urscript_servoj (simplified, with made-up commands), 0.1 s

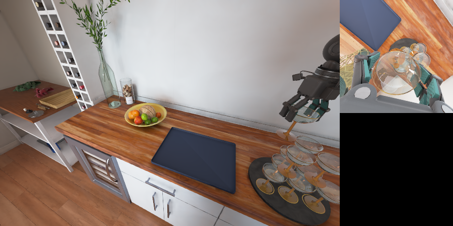R joints 143 42 48 103 -54 -81 17, 700 -235 410, 1 2 -100, 45 -89 -1, 87. Torso joints 742. Base. Camera 131 36 695, 75 35 -56, 42 -91 0
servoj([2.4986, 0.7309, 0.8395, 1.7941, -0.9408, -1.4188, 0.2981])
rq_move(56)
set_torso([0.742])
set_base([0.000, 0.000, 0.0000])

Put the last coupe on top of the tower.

servoj([2.5326, 0.7928, 0.8179, 1.7659, -0.9596, -1.4821, 0.2294])
rq_move(78)
